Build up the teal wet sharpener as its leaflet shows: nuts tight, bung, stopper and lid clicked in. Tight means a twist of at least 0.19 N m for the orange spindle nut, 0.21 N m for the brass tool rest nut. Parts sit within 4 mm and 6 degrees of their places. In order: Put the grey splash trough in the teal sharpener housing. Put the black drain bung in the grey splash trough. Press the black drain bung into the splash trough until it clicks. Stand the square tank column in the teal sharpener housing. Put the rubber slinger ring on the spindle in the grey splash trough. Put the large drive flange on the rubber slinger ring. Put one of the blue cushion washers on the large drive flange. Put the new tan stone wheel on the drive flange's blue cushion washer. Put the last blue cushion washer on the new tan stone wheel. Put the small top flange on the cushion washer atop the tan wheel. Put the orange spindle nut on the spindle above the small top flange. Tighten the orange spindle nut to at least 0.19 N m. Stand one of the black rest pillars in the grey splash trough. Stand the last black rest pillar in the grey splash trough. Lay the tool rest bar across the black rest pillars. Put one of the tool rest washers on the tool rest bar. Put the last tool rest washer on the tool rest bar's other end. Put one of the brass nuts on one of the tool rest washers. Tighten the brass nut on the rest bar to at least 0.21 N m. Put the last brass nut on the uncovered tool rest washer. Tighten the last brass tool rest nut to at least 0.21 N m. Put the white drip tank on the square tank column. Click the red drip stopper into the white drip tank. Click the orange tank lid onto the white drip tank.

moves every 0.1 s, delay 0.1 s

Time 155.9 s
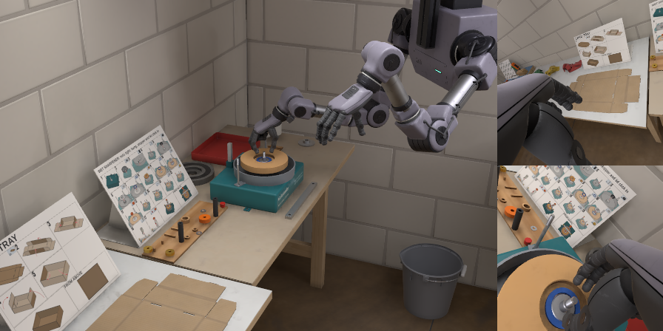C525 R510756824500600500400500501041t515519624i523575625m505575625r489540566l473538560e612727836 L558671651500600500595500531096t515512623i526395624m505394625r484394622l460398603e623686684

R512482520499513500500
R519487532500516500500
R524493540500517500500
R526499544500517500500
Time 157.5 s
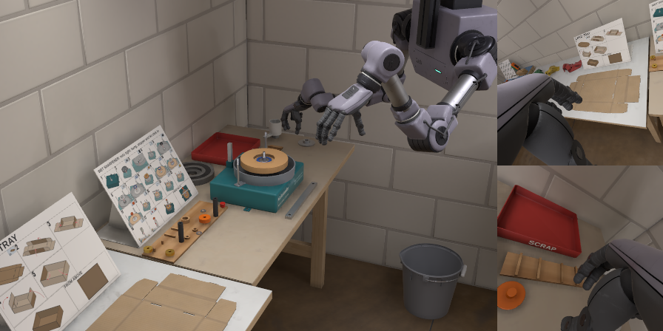C525 R540767894500600500440500580046t515516624i523577625m505577625r489540566l473538560e636718895 L558671651500600500595500531096t515512623i526395624m505394625r484394622l460398603e623685683

R517520547500516500500
R516519545500515499500
R517519545501515500500
R519518547501515500500
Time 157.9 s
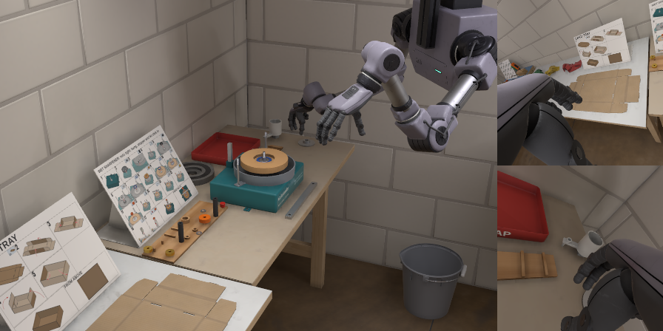C525 R547775914501600500460500591046t515516624i523577625m505577625r489540566l473538560e638710905 L558671651500600500595500531096t515512623i526395624m505394625r484394622l460398603e623685683

R519517545500515500500
R517516542500514500500
R516514537500513500500
R512511529500510501500
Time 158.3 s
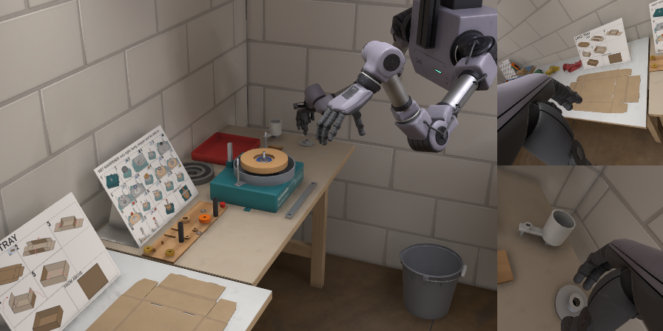C525 R555783933501600500480500598046t515516624i523577625m505577625r489540566l473538560e637705910 L558671651500600500595500531096t515512623i526395624m505394625r484394622l460398603e623685684

R508507520500506501500
R505503510501503500500
hold
hold
